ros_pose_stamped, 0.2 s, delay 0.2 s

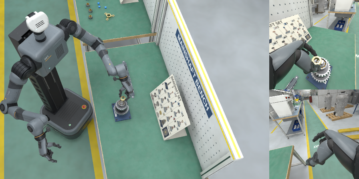R 515 -502 317, 62 25 -74, 29 -95 -8, 48, tips 17 2 124, 28 90 125, 6 44 75, -13 40 66. L 627 101 204, -3 -51 -86, -100 -6 7, 21, tips 18 -18 124, 25 -66 125, 6 -45 63, -14 -43 56. Base. Camera 1061 -663 1922, -21 44 -87, 85 52 6
right_pose: {position: {x: 0.5147, y: -0.5019, z: 0.3172}, orientation: {x: -0.925, y: -0.125, z: -0.347, w: 0.089}}
right_gripper: {position: 0.0483}
right_thumb: {thumb_x: 0.0169, thumb_y: 0.0023, thumb_z: 0.1238}
right_index: {index_x: 0.0275, index_y: 0.0902, index_z: 0.1254}
right_middle: {middle_x: 0.0056, middle_y: 0.0440, middle_z: 0.0748}
right_ring: {ring_x: -0.0131, ring_y: 0.0405, ring_z: 0.0664}
left_pose: {position: {x: 0.6268, y: 0.1014, z: 0.2044}, orientation: {x: 0.709, y: -0.653, z: 0.168, w: 0.207}}
left_gripper: {position: 0.0205}
left_thumb: {thumb_x: 0.0181, thumb_y: -0.0184, thumb_z: 0.1238}
left_index: {index_x: 0.0252, index_y: -0.0658, index_z: 0.1250}
left_middle: {middle_x: 0.0056, middle_y: -0.0450, middle_z: 0.0631}
left_ring: {ring_x: -0.0136, ring_y: -0.0433, ring_z: 0.0561}
base: {forward: 0.0000, left: 0.0000, turn_left: 0.000}

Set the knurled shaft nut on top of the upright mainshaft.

right_gripper: {position: 0.0484}
right_thumb: {thumb_x: 0.0169, thumb_y: 0.0020, thumb_z: 0.1238}
right_index: {index_x: 0.0274, index_y: 0.0906, index_z: 0.1253}
right_middle: {middle_x: 0.0056, middle_y: 0.0440, middle_z: 0.0749}
right_ring: {ring_x: -0.0133, ring_y: 0.0405, ring_z: 0.0661}
left_pose: {position: {x: 0.6283, y: 0.0811, z: 0.1919}, orientation: {x: 0.709, y: -0.653, z: 0.168, w: 0.207}}
left_gripper: {position: 0.0051}
left_thumb: {thumb_x: 0.0215, thumb_y: -0.0385, thumb_z: 0.1197}
left_index: {index_x: 0.0233, index_y: -0.0473, index_z: 0.1182}
left_ring: {ring_x: -0.0134, ring_y: -0.0434, ring_z: 0.0561}
base: {forward: 0.0000, left: 0.0000, turn_left: -0.001}
